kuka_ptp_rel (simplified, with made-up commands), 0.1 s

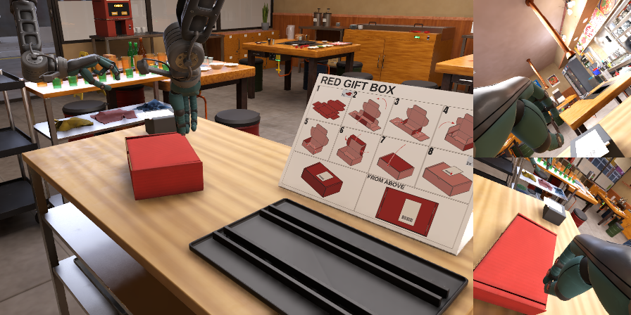R joints -30 81 -60 121 106 19 -83, 72 -277 981, 0 -1 -100, 56 83 0, 0, tips 14 40 124, 21 50 125, 4 49 125, -12 51 121. L joints -9 55 -95 101 -103 -84 131, 128 191 1018, 69 -20 -70, -67 21 -71, 27, tips 15 -26 124, 24 -68 125, 6 -67 126, -10 -40 66. Torso joints 672. Base. Camera -430 -1031 1262, 62 69 -37, 74 -67 -1

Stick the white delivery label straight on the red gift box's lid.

R: PTP_REL {A1 -0.04, A2 1.63, A3 -0.33, A4 1.70, A5 0.55, A6 0.82, A7 -0.11}
L: PTP_REL {A1 0.07, A2 0.12, A3 -0.07, A4 0.14, A5 0.03, A6 -0.01, A7 -0.03}
SET_torso({t1 -8.9})
